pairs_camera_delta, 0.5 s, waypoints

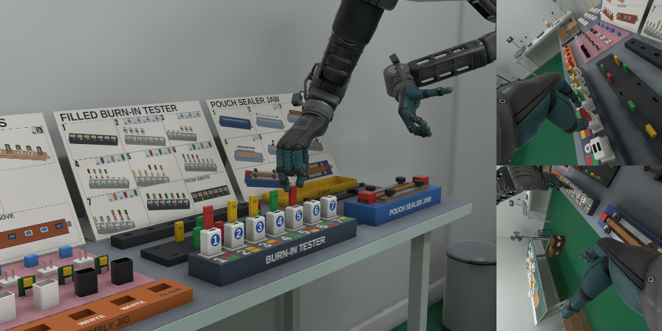R 452 -139 1481, 58 13 -81, -59 75 -30, 96, tips 15 -12 123, 21 106 124, 4 106 125, -13 107 122. L 91 35 1237, 0 98 18, 64 -14 75, 15, tips 15 -26 124, 15 -68 125, 6 -44 70, -10 -41 64. Base. Camera 391, 0 -98 -18

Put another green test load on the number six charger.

R: position x=+0 y=+0 z=+0 thumb thumb_x=+0 thumb_y=+0 thumb_z=+0 index index_x=+0 index_y=+0 index_z=+0 middle middle_x=+0 middle_y=+0 middle_z=+0 ring ring_x=+0 ring_y=+0 ring_z=+0 | L: position x=-70 y=+39 z=+76 rotation rx=+0.2 ry=+2.9 rz=+0.3 grip=+1 thumb thumb_x=+0 thumb_y=-1 thumb_z=-1 index index_x=+0 index_y=+1 index_z=+0 middle middle_x=+0 middle_y=+0 middle_z=+4 ring ring_x=+0 ring_y=+1 ring_z=+1 | base forward=+0 left=+0 turn_left=+0.0
